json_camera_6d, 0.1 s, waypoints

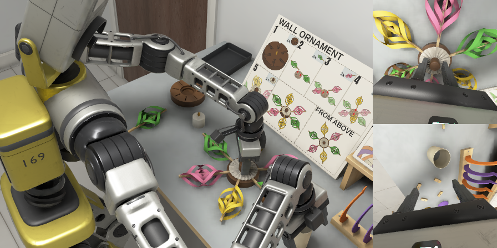R 259 235 962, 32 69 65, 75 -61 27, 84. L 155 109 1221, -1 72 70, -6 -70 71, 35. Base. Camera 974, 0 -72 -70
{"right": {"position": [0.259, 0.235, 0.962], "rotation": [-0.582, -0.401, 0.707, 0.746, -0.608, 0.270], "gripper": 0.084}, "left": {"position": [0.155, 0.109, 1.221], "rotation": [-0.998, 0.034, -0.044, -0.055, -0.698, 0.714], "gripper": 0.035}, "base": [0.000, 0.000, 0.000]}

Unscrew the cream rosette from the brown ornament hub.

{"right": {"position": [0.258, 0.235, 0.962], "rotation": [-0.582, -0.401, 0.707, 0.747, -0.608, 0.270], "gripper": 0.084}, "left": {"position": [0.156, 0.110, 1.221], "rotation": [-0.995, -0.072, 0.067, 0.098, -0.696, 0.712], "gripper": 0.035}, "base": [0.000, 0.000, 0.000]}
